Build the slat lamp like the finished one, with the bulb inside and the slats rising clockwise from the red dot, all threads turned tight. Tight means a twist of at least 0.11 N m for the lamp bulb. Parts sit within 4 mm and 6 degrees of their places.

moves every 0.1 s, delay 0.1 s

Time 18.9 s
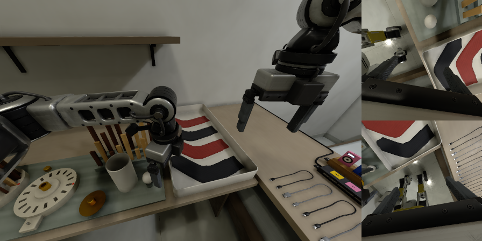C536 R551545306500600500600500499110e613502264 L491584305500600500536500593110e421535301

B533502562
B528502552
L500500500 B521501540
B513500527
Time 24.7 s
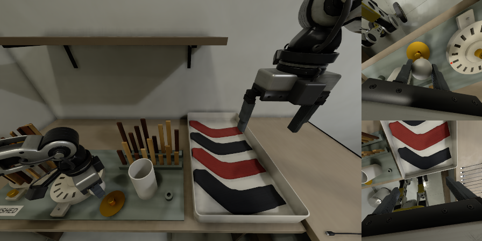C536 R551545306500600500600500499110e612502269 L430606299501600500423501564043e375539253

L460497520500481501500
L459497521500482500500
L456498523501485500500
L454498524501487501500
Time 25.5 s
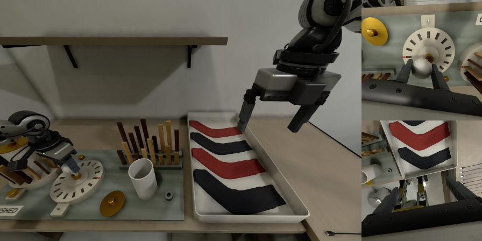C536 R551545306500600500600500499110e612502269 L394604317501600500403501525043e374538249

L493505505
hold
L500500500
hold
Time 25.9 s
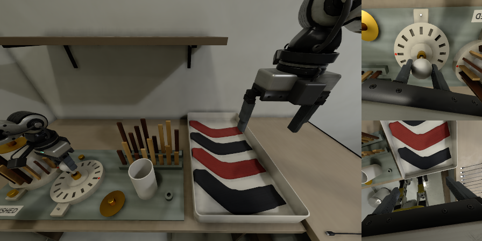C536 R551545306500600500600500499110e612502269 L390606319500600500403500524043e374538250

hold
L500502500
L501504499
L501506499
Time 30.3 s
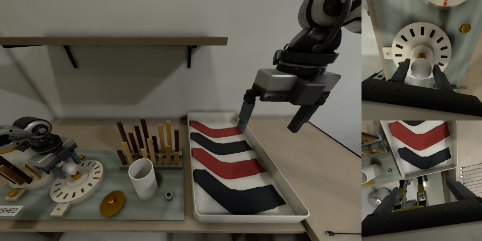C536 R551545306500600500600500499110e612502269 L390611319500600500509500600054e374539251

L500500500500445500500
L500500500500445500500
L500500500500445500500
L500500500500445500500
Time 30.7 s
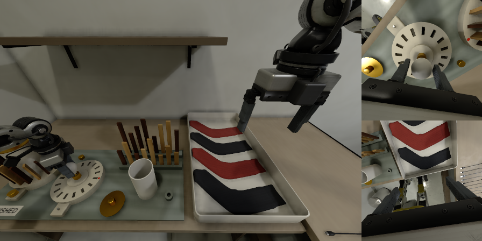C536 R551545306500600500600500499110e612502269 L390611319500600500434500575054e374539251

L500500500500445500500e499497499
L500500500500445500500
L500499500500445500500
L500500500500445500500
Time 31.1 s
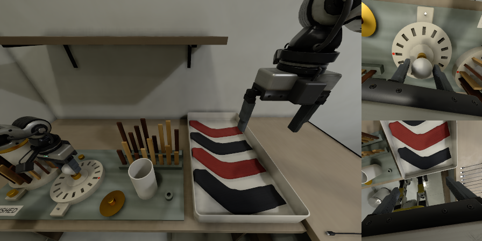C536 R551545306500600500600500499110e612502269 L390611319500600500400500504054e374538251

L500500500500445500500
L500500500500445500500
L500500500500445500500
L500500500500445500500
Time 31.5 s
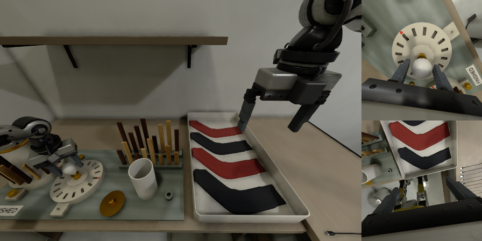C536 R551545306500600500600500499110e612502269 L390611319500600500428500431054e374539251

L500500500500445500500
L500501500500445500500
L500500500500445500500e500497502
L500500500500445500500
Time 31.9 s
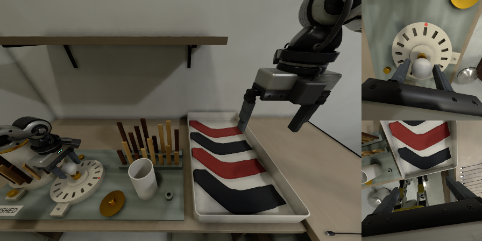C536 R551545306500600500600500499110e612502269 L390611319500600500500500400054e374539251

L500500500500445500500
L500501500500447500500
L500500500500458500500
L500499500500470500500
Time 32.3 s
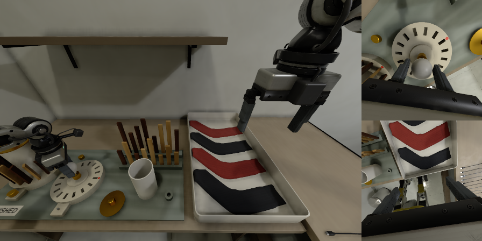C536 R551545306500600500600500499110e612502269 L390611319499600500570500428054e374539251

L500499500500484500500
hold
hold
L500501500500500499487
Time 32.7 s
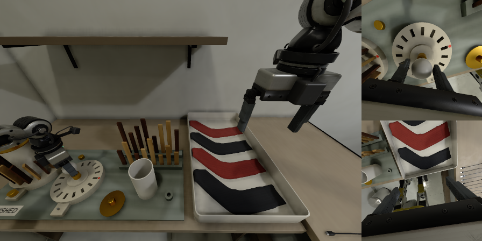C536 R551545306500600500600500499110e612502269 L390611319499600500583500444054e374539251

hold
hold
hold
L500500500500503500500
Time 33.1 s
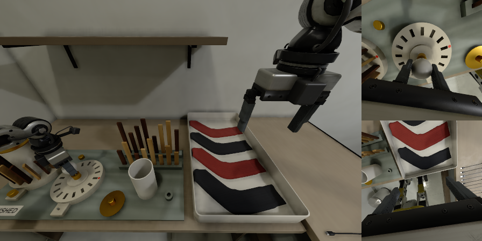C536 R551545306500600500600500499110e612502269 L390611319500600500583500444043e374539251

L500500500500515500500
L500500500500529500500
L500500500500542501500
L500500500500551501500
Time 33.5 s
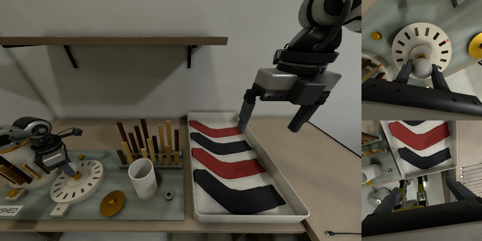C536 R551545306500600500600500499110e612502269 L390611319500600500563500423043e374539251

L500500500500554500500
L500500500500555500500
L500500500500555500500
L500500500500555500500e500497502
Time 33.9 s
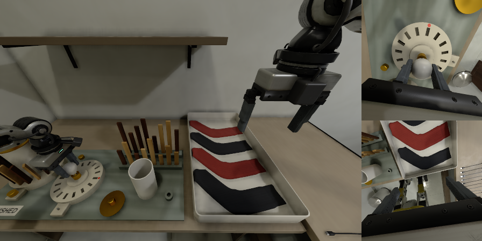C536 R551545306500600500600500499110e612502269 L390611319500600500489500401043e374539251

L500500500500555500500
L500500500500555500500
L500500500500555500500
L500500500500555500500
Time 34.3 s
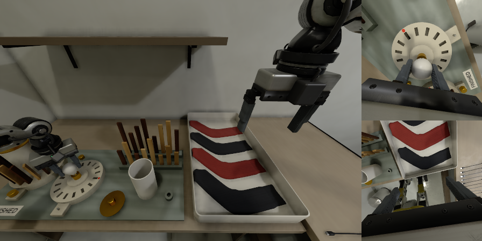C536 R551545306500600500600500499110e612502269 L390611319500600500421500439043e374539251

L500500500500555500500
L500500500500555500500
L500500500500555500500
L500500500500555500500
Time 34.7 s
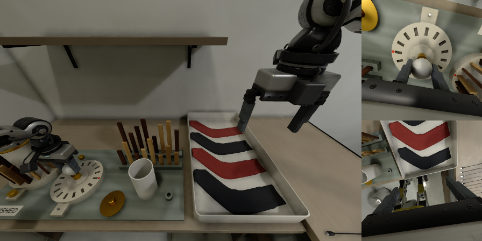C536 R551545306500600500600500499110e612502269 L390611319500600500401500514043e374539251

L500500500500555500500
L500500500500555500500e500497502
L500500500500555500500
L500500500500555500500
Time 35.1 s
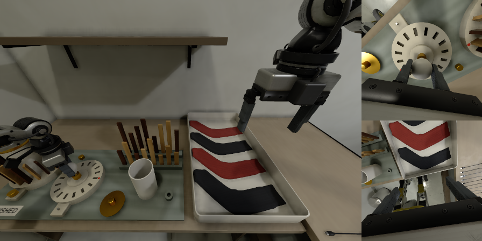C536 R551545306500600500600500499110e612502269 L390612319500600500442500581043e374539251

L500500500500555500500
L500500500500555500500
L500500500500555500500
L500500500500555500500
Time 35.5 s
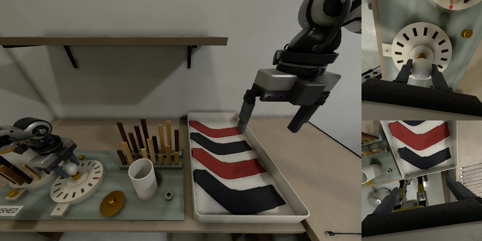C536 R551545306500600500600500499110e612502269 L390612319500600500518500598043e374539251

L500500500500555500500
L500500500500556500500
L500500500500555500500
L500500500500553500500
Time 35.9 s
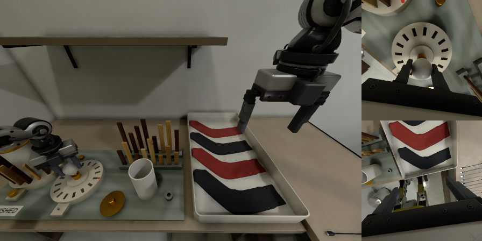C536 R551545306500600500600500499110e612502269 L390612319500600500584500554043e374539251

L500500500500543500500e500498502
L500500500500530500500
L500500500500516500500
hold
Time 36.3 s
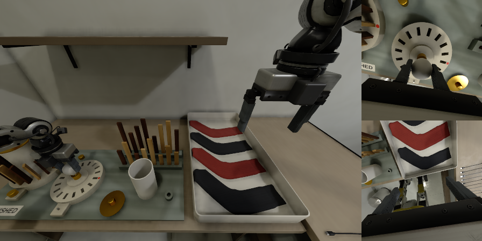C536 R551545306500600500600500499110e612502269 L390612319500600500600500502043e374539251

hold
L500500500500500500511
hold
hold
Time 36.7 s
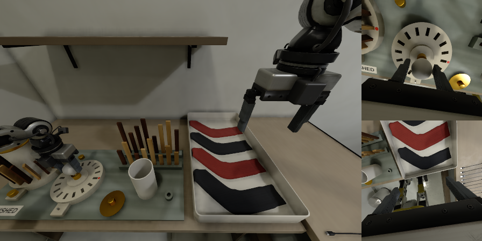C536 R551545306500600500600500499110e612502269 L390612319500600500600500500054e374539251

hold
L500500500500497500500
L500500500500485500500
L500500500500471500500
L500500500500458500500
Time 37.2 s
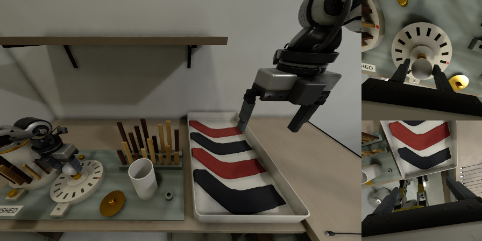C536 R551545306500600500600500499110e612502269 L390612319500600500600500509054e374539251

L500500500500449500500
L500500500500446500500
L500500500500445500500
L500500500500445500500
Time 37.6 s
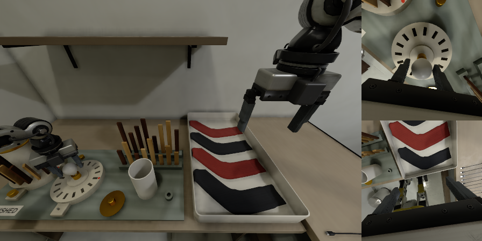C536 R551545306500600500600500499110e612502269 L390612319500600500571500570054e374539251

L500500500500445500500e500498501
L500500500500445500500
L500500500500445500500
L500500500500445500500
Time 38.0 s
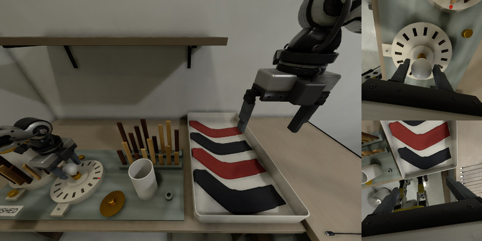C536 R551545306500600500600500499110e612502269 L390612319500600500498500600054e374539251

L500500500500445500500
L500500500500445500500
L500500500500445500500
L500500500501445500500
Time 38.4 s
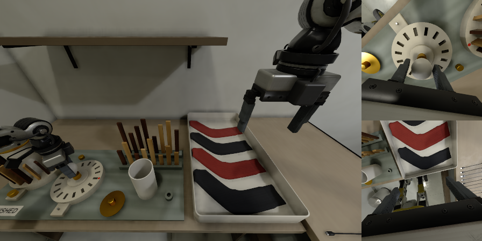C536 R551545306500600500600500499110e612502269 L390612319500600500427500568054e374540251

L500500500500445500500e499497499
L500500500500445500500
L500499501500445500500
L500500499500445500500
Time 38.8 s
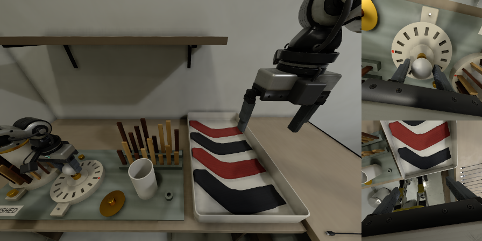C536 R551545306500600500600500499110e612502269 L390611319500600500400500494054e374539251

L500500499500445500500
L500501500500445500500
L500500500500445500500
L500500500500445500500
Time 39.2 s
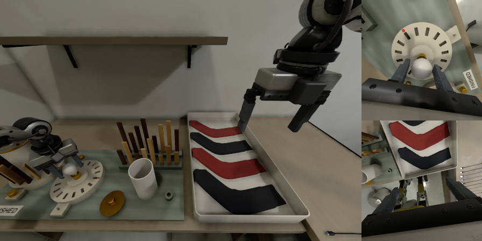C536 R551545306500600500600500499110e612502269 L390612319500600500435500424054e374539251

L500500500500445500500
L500500500500445500500e500497502
L500500500500445500500
L500500500500445500500
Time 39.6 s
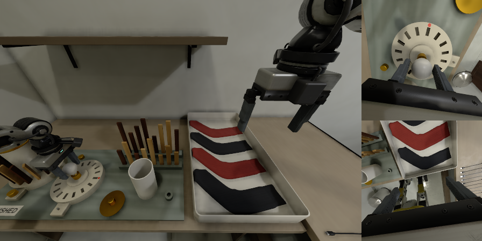C536 R551545306500600500600500499110e612502269 L390612319499600500510500400054e374539251

L500500500500447500500
L500500500500458500500
L500500500500471499500
L500500500500484499500
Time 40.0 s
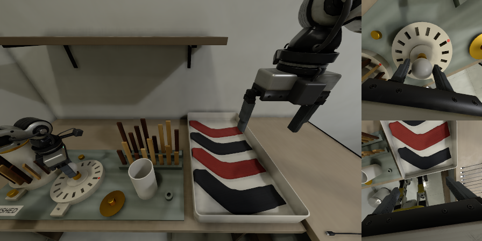C536 R551545306500600500600500499110e612502269 L390612319499600500574500433054e374539251

hold
hold
hold
L500500500500500500487
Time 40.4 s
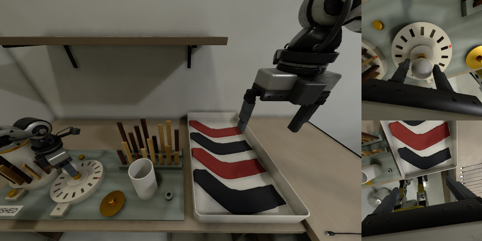C536 R551545306500600500600500499110e612502269 L390612319500600500583500444054e374539251

hold
hold
hold
L500500500500508500500
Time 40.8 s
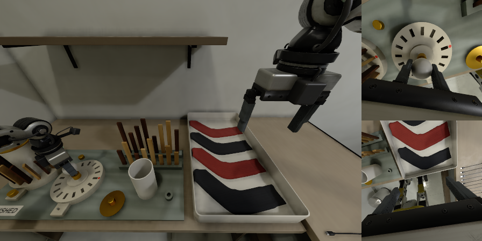C536 R551545306500600500600500499110e612502269 L390612319500600500583500444043e374539251

L500500500500522500500
L500500500500536500500
L500500500500547500500
L500500500500553500500
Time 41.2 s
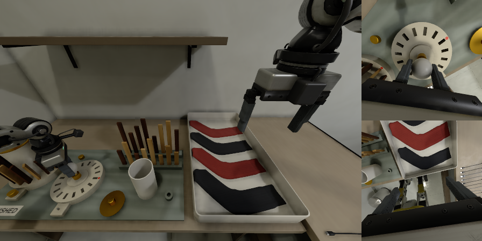C536 R551545306500600500600500499110e612502269 L390612319500600500556500417043e374539251

L500500500500555500500
L500500500500555500500
L500500500500555500500e500497502
L500500500500555500500
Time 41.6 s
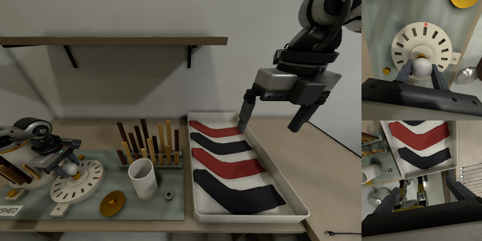C536 R551545306500600500600500499110e612502269 L390612319500600500480500402043e374540251

L500500500500555500500
L500500500501555500500
L500500500501555500500
L500500500500555500500
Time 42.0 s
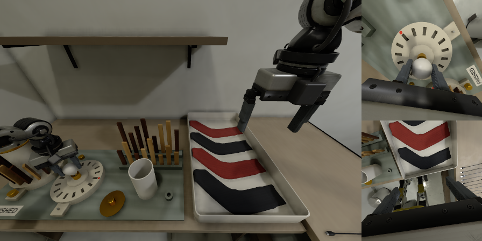C536 R551545306500600500600500499110e612502269 L390612319500600500415500447043e374539251

L500500500500555500500
L500500500500555500500
L500500500500555500500
L500500500500555500500
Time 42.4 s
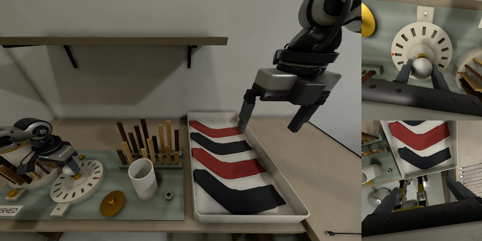C536 R551545306500600500600500499110e612502269 L390612319500600500403500524043e374539251

L500500500500555500500e500497502
L500500500500555500500
L500500500500555500500
L500500500500555500500
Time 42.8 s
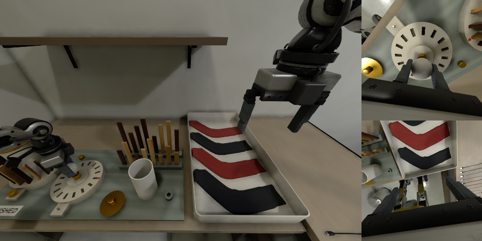C536 R551545306500600500600500499110e612502269 L390612319500600500450500587043e374539251

L500500500500555500500
L500500500500555500500
L500500500500556500500
L500500500500556500500
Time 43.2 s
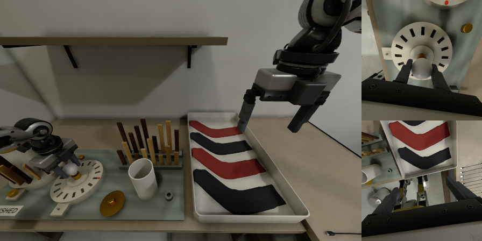C536 R551545306500600500600500499110e612502269 L390612319500600500528500596043e374539251

L500500500500555500500
L500500500500555500500
L500500500500555500500
L500500500500548500500e500497502
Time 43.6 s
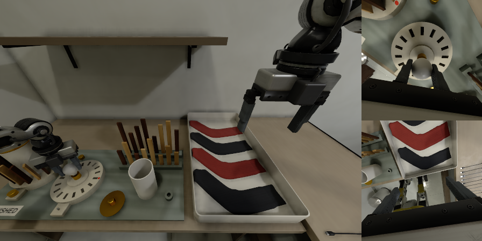C536 R551545306500600500600500499110e612502269 L390612319500600500589500545043e374539251

L500500500500536500500
L500500500500523500500
hold
hold
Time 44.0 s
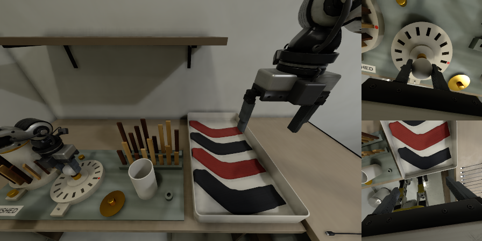C536 R551545306500600500600500499110e612502269 L390612319500600500600500500043e374539251

L500500500500500500500
hold
hold
L500500500500500500511
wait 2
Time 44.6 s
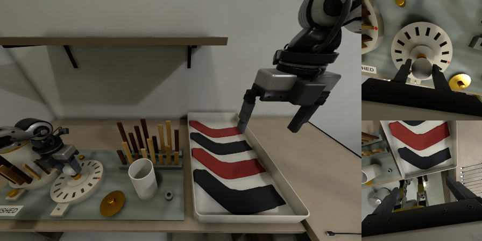C536 R551545306500600500600500499110e612502269 L390612319500600500600500500054e374539251

hold
L500500500500492500500
L500500500500478500500
L500500500500464500500
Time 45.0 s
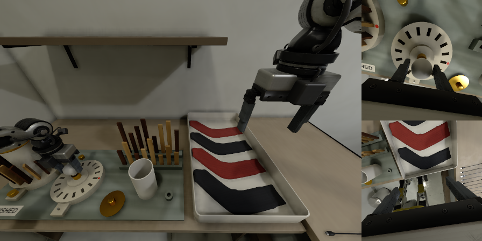C536 R551545306500600500600500499110e612502269 L390612319500600500600500509054e374539251

L500500500500453500500
L500500500500447500500
L500500500500445500500
L500500500500445500500
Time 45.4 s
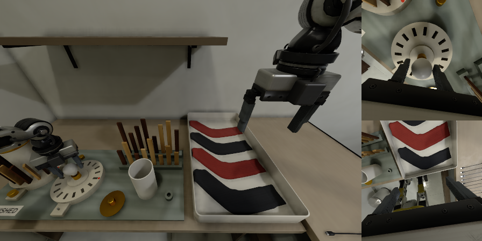C536 R551545306500600500600500499110e612502269 L390612319500600500571500570054e374539251

L500500500500445500500
L500500500500445500500
L500500500500445500500e500498501
L500500500500445500500
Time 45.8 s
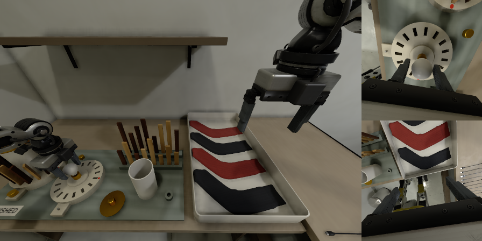C536 R551545306500600500600500499110e612502269 L390612319500600500498500600054e374540251

L500500501501445500500
L500500500500445500500
L500500500500445500500
L500500500500445500500
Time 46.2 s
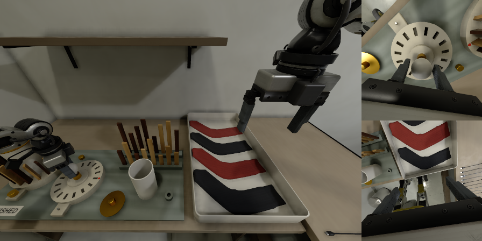C536 R551545306500600500600500499110e612502269 L390613319500600500427500568054e374539251

L500500500500446500500
L500500500500445500500
L500500500500445500500e499497499
L500500500500445500500
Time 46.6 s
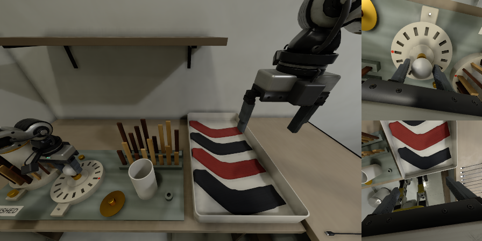C536 R551545306500600500600500499110e612502269 L390613319500600500400500494054e374540251

L500499500500445500500
L500500499500445500500
L500501500500445500500
L500500500500445500500
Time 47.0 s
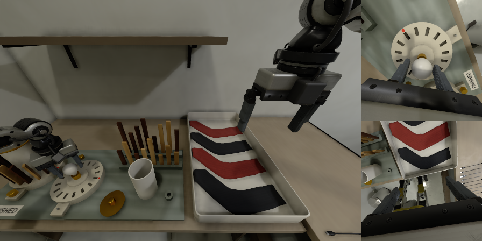C536 R551545306500600500600500499110e612502269 L390612319500600500435500424054e374539251

L500500500500445500500
L500500500500445500500
L500500500500445500500
L500500500500445500500e500497502
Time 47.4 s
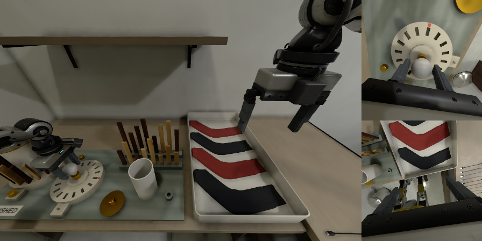C536 R551545306500600500600500499110e612502269 L390612319500600500510500400054e374540251

L500500500500445500500
L500500501500452500500
L500500500500464500500
L500500500500477500500
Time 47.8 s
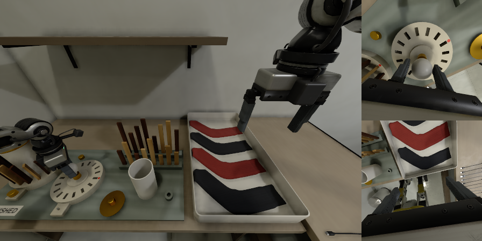C536 R551545306500600500600500499110e612502269 L390612319499600500574500433054e374539251

hold
hold
hold
L500500500500500500487
hold
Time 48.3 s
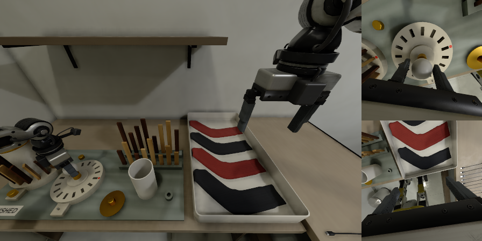C536 R551545306500600500600500499110e612502269 L390612319499600500583500444054e374539251

hold
hold
L500500500500508499500
L500500500500521500500
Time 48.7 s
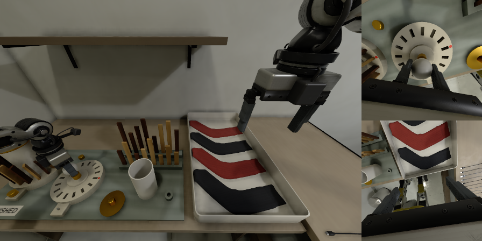C536 R551545306500600500600500499110e612502269 L390612319500600500582500443043e374539251

L500500500500535500500
L500500500500545500500
L500500500500551500500
L500500500500553500500
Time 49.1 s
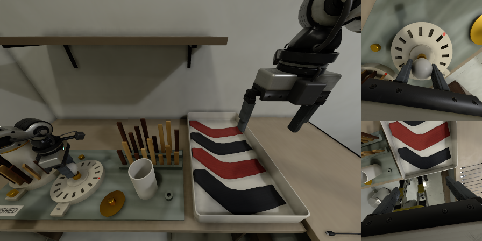C536 R551545306500600500600500499110e612502269 L390612319500600500541500409043e374539251

L500500500500553500500
L500500500500553500500
L500500500500553500500
L500500500500553500500
